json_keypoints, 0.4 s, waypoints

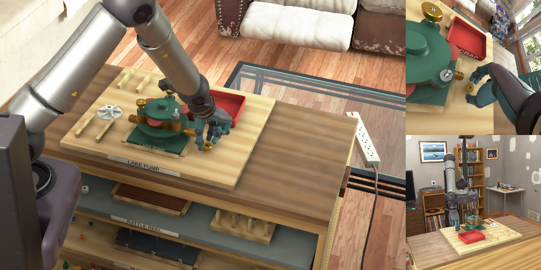R 458 -354 46, -8 5 -99, 86 -50 -10, 35, tips 15 22 124, 24 72 125, 6 72 125, -10 40 66, -22 39 59. Camera -941 -430 1107, 80 5 -60, 9 -100 3
{"arm": {"points": [468.5, -360.7, 165.1, 434.6, -340.5, 48.5, 482.0, -367.9, 42.9], "thumb": [14.7, 21.8, 124.1], "index": [24.0, 71.7, 125.3], "middle": [6.0, 72.0, 125.3], "ring": [-9.8, 40.3, 66.1], "little": [-21.5, 38.7, 59.2]}}

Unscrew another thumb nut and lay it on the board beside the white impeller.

{"arm": {"points": [466.0, -356.2, 214.1, 445.8, -324.1, 97.1, 473.8, -369.6, 92.1], "thumb": [15.5, 22.7, 124.1], "index": [23.2, 70.8, 125.3], "middle": [6.0, 71.8, 125.3], "ring": [-9.9, 40.3, 66.2], "little": [-21.1, 38.8, 58.3]}}
